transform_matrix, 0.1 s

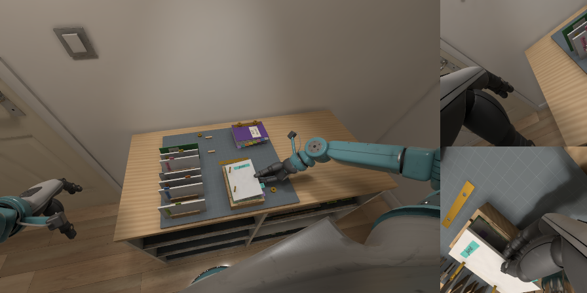R 366 -287 92, 23 96 -17, -5 -16 -99, 0, tips 15 40 124, 24 54 126, 7 55 125. L 400 237 236, 0 0 -100, -100 0 0, 96, tips 15 12 123, 21 -106 124, 4 -106 125. Base. Head -23 50. Camera 117 -30 664, 59 -25 -77, -39 -92 0
right matrix: 0.972 -0.048 0.230 0.366 -0.234 -0.163 0.958 -0.287 -0.008 -0.985 -0.170 0.092; gripper: 0.000; thumb: 0.015 0.040 0.124; index: 0.024 0.054 0.126; middle: 0.007 0.055 0.125
left matrix: 0.000 -1.000 -0.002 0.400 -1.000 0.000 -0.001 0.237 0.001 0.002 -1.000 0.236; gripper: 0.096; thumb: 0.015 0.012 0.123; index: 0.021 -0.106 0.124; middle: 0.004 -0.106 0.125
base: 0.000 0.000 0.000
head: -0.405 0.880

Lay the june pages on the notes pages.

right matrix: 0.972 -0.047 0.230 0.366 -0.235 -0.163 0.958 -0.287 -0.008 -0.986 -0.169 0.092; thumb: 0.016 0.044 0.123; index: 0.023 0.052 0.125; middle: 0.007 0.052 0.124
head: -0.403 0.880
